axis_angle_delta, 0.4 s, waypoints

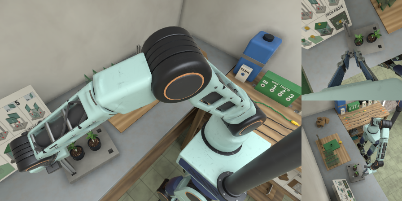R 411 450 220, 36 -8 -93, -21 -98 1, 19. Base. Camera 35 426 869, 39 -48 -78, -73 -69 6

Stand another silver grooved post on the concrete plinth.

position: -0.1 0.2 -1.1; gripper: 0.7
base: 0.0 0.0 0.0
